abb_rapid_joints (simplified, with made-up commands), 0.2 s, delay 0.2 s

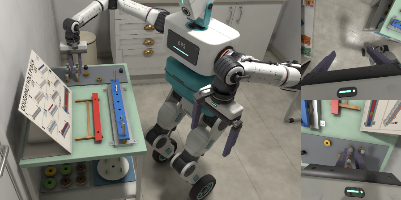R joints 115 63 -122 89 -79 81 -42, 478 -420 76, 0 0 -100, 90 -44 0, 30. L joints 148 59 -130 80 114 -108 14, 430 449 300, 0 0 -100, 0 -100 0, 128. Torso joints 297. Base. Camera 998 816 972, -50 -59 -64, -79 61 6
T_ROB_R: MoveAbsJ [115.1,63.4,-122.1,88.9,-78.8,81.0,-42.1], v10, fine, tool0;
T_ROB_R: g_MoveTo 29.5;
T_ROB_L: MoveAbsJ [148.4,59.4,-129.9,79.7,114.0,-107.5,14.0], v10, fine, tool0;
T_ROB_L: g_MoveTo 128.0;
Set_torso [297.5];
Set_base [0.0,0.0,0.0];

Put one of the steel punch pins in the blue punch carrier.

T_ROB_R: MoveAbsJ [112.8,63.2,-122.4,88.9,-79.5,78.6,-41.9], v50, fine, tool0;
Set_base [-0.3,0.0,0.0];
